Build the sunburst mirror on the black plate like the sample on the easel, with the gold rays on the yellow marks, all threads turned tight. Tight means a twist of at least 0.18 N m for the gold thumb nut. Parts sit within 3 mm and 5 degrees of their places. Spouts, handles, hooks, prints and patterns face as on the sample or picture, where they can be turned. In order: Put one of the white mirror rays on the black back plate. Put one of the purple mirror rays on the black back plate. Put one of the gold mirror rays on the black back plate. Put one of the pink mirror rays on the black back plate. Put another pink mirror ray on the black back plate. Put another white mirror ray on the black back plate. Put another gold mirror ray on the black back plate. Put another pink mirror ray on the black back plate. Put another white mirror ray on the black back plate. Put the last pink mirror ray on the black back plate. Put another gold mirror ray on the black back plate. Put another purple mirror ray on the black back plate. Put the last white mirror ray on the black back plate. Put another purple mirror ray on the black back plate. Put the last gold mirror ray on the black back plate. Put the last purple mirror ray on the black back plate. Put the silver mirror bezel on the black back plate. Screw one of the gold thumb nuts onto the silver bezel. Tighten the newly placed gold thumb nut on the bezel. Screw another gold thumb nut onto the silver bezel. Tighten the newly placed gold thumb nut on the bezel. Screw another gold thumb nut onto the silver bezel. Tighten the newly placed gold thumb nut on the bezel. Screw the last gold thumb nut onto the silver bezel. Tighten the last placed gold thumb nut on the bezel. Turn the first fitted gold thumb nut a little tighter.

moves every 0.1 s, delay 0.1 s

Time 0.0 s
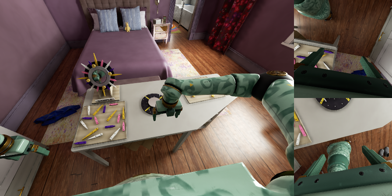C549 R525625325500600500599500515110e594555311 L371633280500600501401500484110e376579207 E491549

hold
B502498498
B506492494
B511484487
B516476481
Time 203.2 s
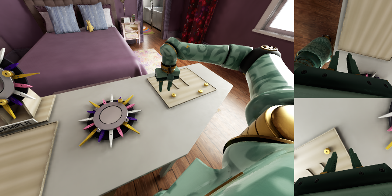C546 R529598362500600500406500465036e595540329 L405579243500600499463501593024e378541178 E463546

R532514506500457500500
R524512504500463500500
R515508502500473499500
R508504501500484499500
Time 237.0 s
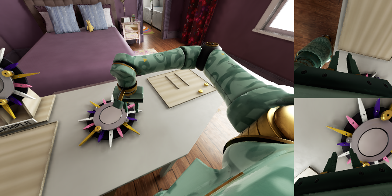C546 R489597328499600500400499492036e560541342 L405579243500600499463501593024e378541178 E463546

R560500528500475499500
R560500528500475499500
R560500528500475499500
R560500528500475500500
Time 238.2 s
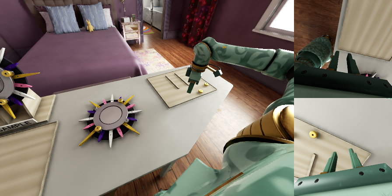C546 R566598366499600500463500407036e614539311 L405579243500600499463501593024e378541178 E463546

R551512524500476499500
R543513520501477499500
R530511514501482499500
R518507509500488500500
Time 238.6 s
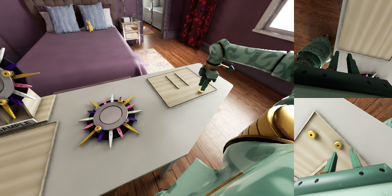C546 R584604374500600500495500400036e615539309 L405579243500600499463501593024e378541178 E463546

R508503504500494500500
R503501501
hold
hold
R499502501
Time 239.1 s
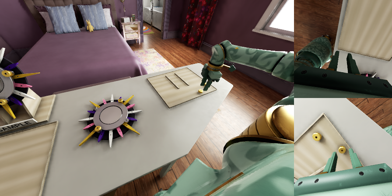C546 R586605375499600500500500400036e615539310 L405579243500600499463501593024e378541178 E463546

R498506502
R498510502500500499500
R498513502
R499512501
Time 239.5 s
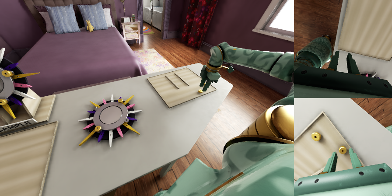C546 R586608376500600500500500400036e614539311 L405579243500600499463501593024e378541178 E463546

R500510500
R500507500
R500504500
hold
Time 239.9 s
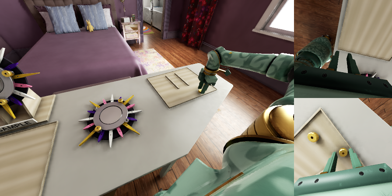C546 R585612377501600500500500400036e613540312 L405579243500600499463501593024e378541178 E463546

R500500499
R500500499501500500481
hold
R501500500500500500500
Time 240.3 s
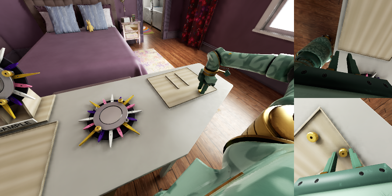C546 R585612376501600501500501400024e614539312 L405579243500600499463501593024e378541178 E463546

hold
hold
hold
R500493499500500500490
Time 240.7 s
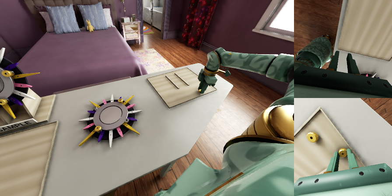C546 R585613377500600500501500400024e613540312 L405579243500600499463501593024e378541178 E463546

R499486499
R494475498500496500500
R485468496500491500500
R472471493500485500500
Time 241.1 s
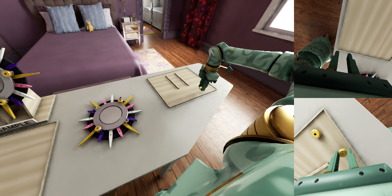C546 R582603376500600501507501400024e614539311 L405579243500600499463501593024e378541178 E463546

R459480490499480500500
R449490487499477500500
R442497485500477500500
R440499484500477500500
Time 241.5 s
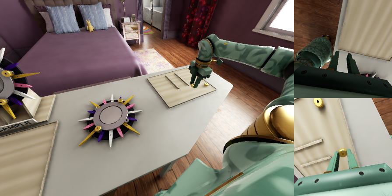C546 R561597370501600501539500408024e609539317 L405579243500600499463501593024e378541178 E463546

R439500484499477501500
R439500485499477501500
R440500485500477500500e467501526
R440500484500477500500e463499526
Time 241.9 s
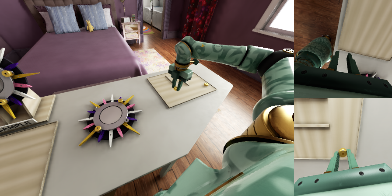C546 R534598363501600500568499427024e597540328 L405579243500600499463501593024e378541178 E463546

R440499484500477501500e460499524
R440500485500477501500
R440499485500477501500
R440500484500477500500
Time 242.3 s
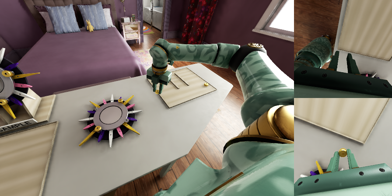C546 R507598357501600500590499456024e577540338 L405579243500600499463501593024e378541178 E463546

R440500485500477500500
R440500485500477501500
R440499485500477501500
R439499485500477501500
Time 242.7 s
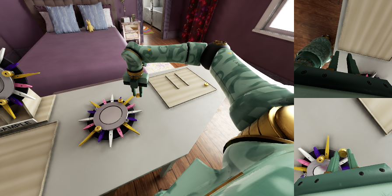C546 R481598350501600500599499489024e552540342 L405579243500600499463501593024e378541178 E463546

R439499485500477501500
R440500485500477501500
R440500486500477501500
R443503487500477501500
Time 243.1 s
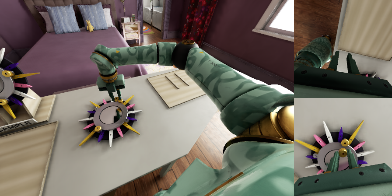C546 R454598343501600500597499525024e526539338 L405579243500600499463501593024e378541178 E463546

R448505487501477501500
R458506490501479501500
R470507494500482501500
R483506497500489501500
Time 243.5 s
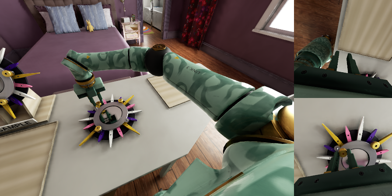C546 R435601338501600500584499554024e507539328 L405579243500600499463501593024e378541178 E463546

R493504499500495500500
hold
hold
hold
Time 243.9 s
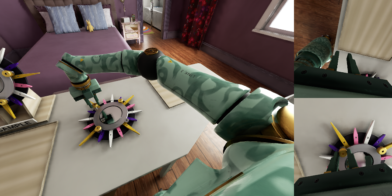C546 R433602338501600500582499558024e504540326 L405579243500600499463501593024e378541178 E463546

hold
R501500499
R500501499501500501500
R500502499
R501502499
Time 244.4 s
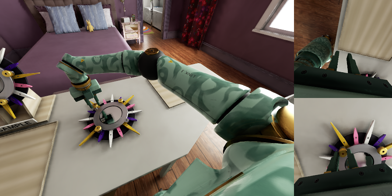C546 R433603338500600501582500558024e505541326 L405579243500600499463501593024e378541178 E463546

R501502499
R500502499
R500503499
R500504500
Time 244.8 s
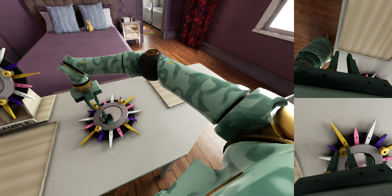C546 R433605337500600501582500558024e505541326 L405579243500600499463501593024e378541178 E463546

R501505500
R501504500
hold
hold
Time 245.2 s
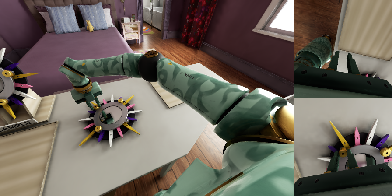C546 R433606337500600501582499558024e504542326 L405579243500600499463501593024e378541178 E463546

R500501500499524501500
R500501500500548501500e502509501
R500501500500557501500
R500501500500558502500
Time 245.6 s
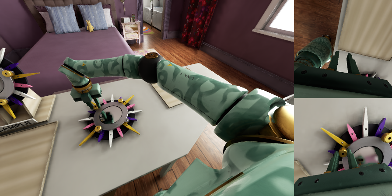C546 R434606337501600500600499505024e505544326 L405579243500600499463501593024e378541178 E463546

R500501500500557502500
R500501500500557502500
R499501500501557502500
R499501501501557502500
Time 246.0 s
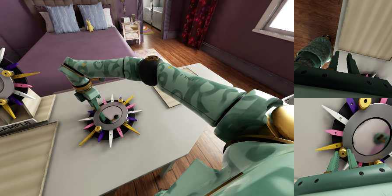C546 R433606337501600500569499428024e504546326 L405579243500600499463501593024e378541178 E463546

R500501501501558502500e502511501
R500501501501558501500
R500501501501557501500
R500501501502557501500
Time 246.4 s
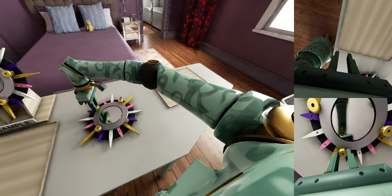C546 R433606337500600499490499400024e505550325 L405579243500600499463501593024e378541178 E463546

R500501501502558501500
R500501501501557500500
R500501501501557500500e499502499
R500501501501558500500
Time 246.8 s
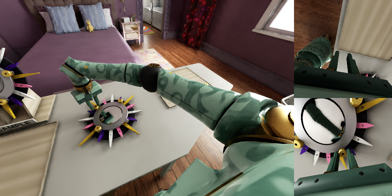C546 R433606338499600500418499442024e505552325 L405579243500600499463501593024e378541178 E463546

R500501501501558500500e500500500
R501501501501557500500
R501501501500557500500e500499500
R500501500500557500500
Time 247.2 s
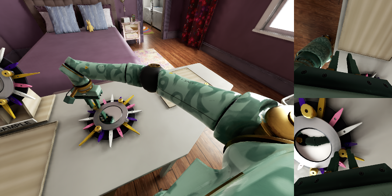C546 R434606338500600500403500524024e505552325 L405578243500600499463501593024e378541178 E463546

R500501500500557500500e500499500
R500501500500558501500
R500501500500558501500e501501500
R500501500500557501500
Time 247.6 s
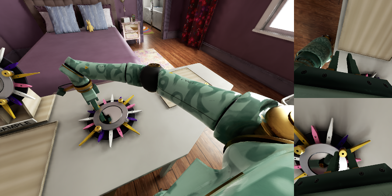C546 R434606337500600500456500590024e505552325 L405579243500600499463501593024e378541178 E463546

R500501500500557501500e500501500
R500501500500555501500
R500501500500546501500
R500501500500537501500
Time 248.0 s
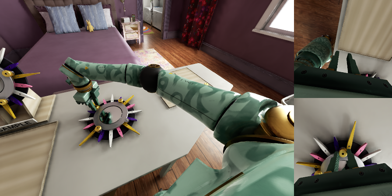C546 R434606337500600500532500595024e505553325 L405579243500600499463501593024e378541178 E463546

R500500500500533501500e500511497
R499500500501526501500e498518494
R500500500501513501500
R500500500500504501500
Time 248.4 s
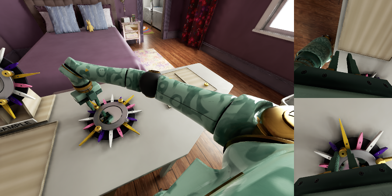C546 R434606337500600500564500577024e505558323 L405578243500600499463501593024e378541178 E463546

hold
hold
R500500500500500500511
hold
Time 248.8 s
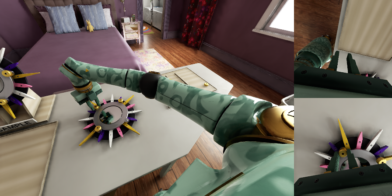C546 R434606337500600500564500577026e504558323 L405579243500600499463501593024e378541178 E463546

hold
R500500500
R500499500500488501500
R500499499500465500500
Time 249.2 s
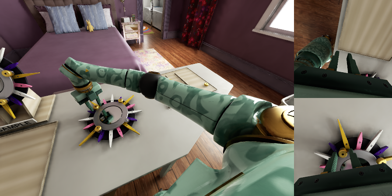C546 R434606337500600500559500581035e505558323 L405579243500600499463501593024e378541178 E463546

R500500499500448500500e502484506
R501500500500442500500
R501499501500441500500
R500499500500441499500
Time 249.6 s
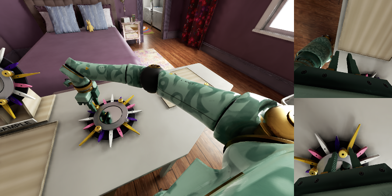C546 R434607337499600500479500598035e505552325 L405579243500600499463501593024e378541178 E463546

R500499499501441499500
R501499499501441500500
R501500500500441500500
R500500500500441499500
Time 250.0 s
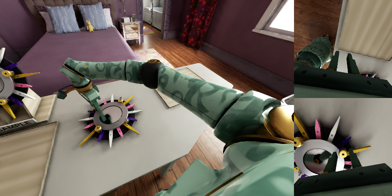C546 R434607337500600501411499545035e505548326 L405579243500600499463501593024e378541178 E463546

R500499500500441499500
R500499500500441500500
R501500500500441500500
R501499500500441500500
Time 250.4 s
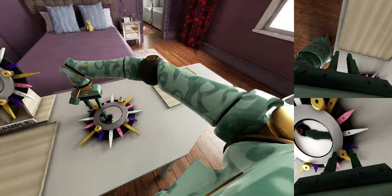C546 R433607338500600500409500458035e505545326 L405579243500600499463501593024e378541178 E463546

R500499500500441500500
R500499499500441499500
R501499499500441499500
R501499500500441500500
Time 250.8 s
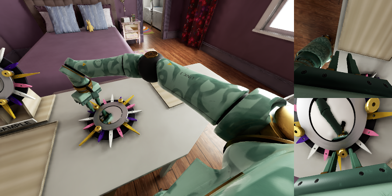C546 R434607337500600500476500403035e504542326 L405579243500600499463501593024e378541178 E463546

R500499500500441500500
R500499500500441500500
R500500499500441500500e500499500
R501500500500441500500
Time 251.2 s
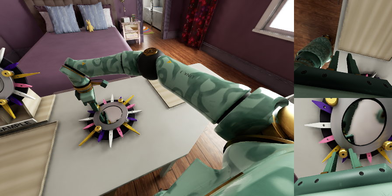C546 R433607338499600500561501421035e504540326 L405579243500600499463501593024e378541178 E463546

R501500500500441499500
R501499500500441499500
R500499499500441500500
R500499500500441500500
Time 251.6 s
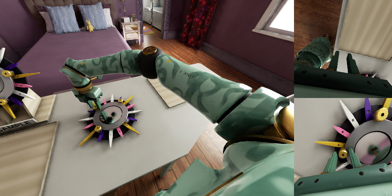C546 R433607338500600500600500498035e504538326 L405579243500600499463501593024e378541178 E463546

R501499500500441499500
R501499500500441499500
R500499499500452500483
R500499500500475500500
